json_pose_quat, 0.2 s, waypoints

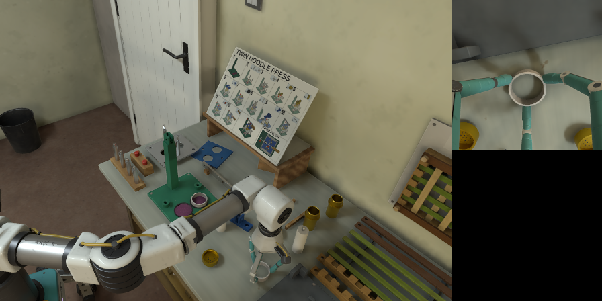R 790 -424 19, 0 1 -100, -90 44 0, 52, tips 0 -31 199, 29 16 199, -28 16 199. Base. Camera 441 -853 929, 34 69 -64, 91 -41 4
{"arm": {"position": [0.790, -0.424, 0.019], "rotation": [0.001, -0.531, 0.847, 0.002], "gripper": 0.052, "thumb": [0.000, -0.031, 0.199], "index": [0.029, 0.016, 0.199], "middle": [-0.028, 0.016, 0.199]}, "base": [0.000, 0.000, 0.000]}

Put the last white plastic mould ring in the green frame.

{"arm": {"position": [0.779, -0.408, 0.046], "rotation": [0.002, -0.531, 0.847, 0.002], "gripper": 0.037, "thumb": [0.000, -0.019, 0.196], "index": [0.011, 0.007, 0.194], "middle": [-0.010, 0.006, 0.195]}}
